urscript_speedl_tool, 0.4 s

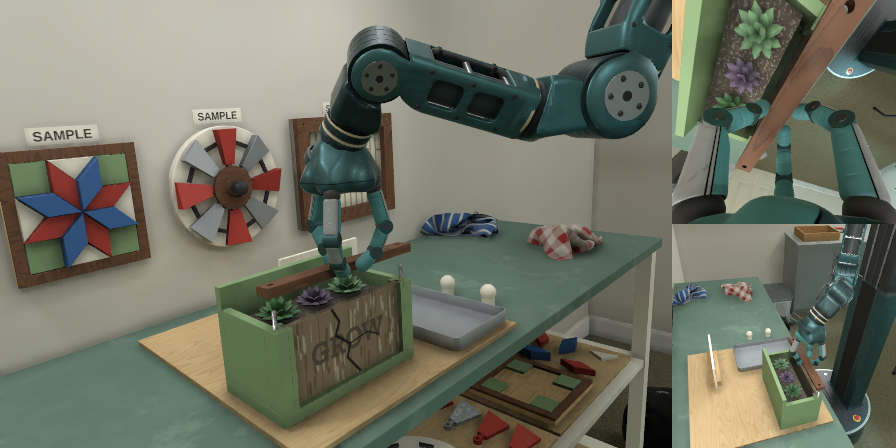R 2 177 603, 1 100 -1, 68 -1 -73, 27, tips 0 -28 153, 16 9 151, -17 10 150. Base. Camera 361, -1 21 98, 100 7 0

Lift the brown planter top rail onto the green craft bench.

speedl(in_tool([0.002, -0.002, -0.009, 0.00, 0.00, 0.00]), a=5)
rq_move(234)
set_thumb([0.000, 0.000, 0.000])
set_index([0.000, 0.000, 0.000])
set_middle([0.000, 0.000, 0.000])
set_base([0.000, 0.000, 0.000])
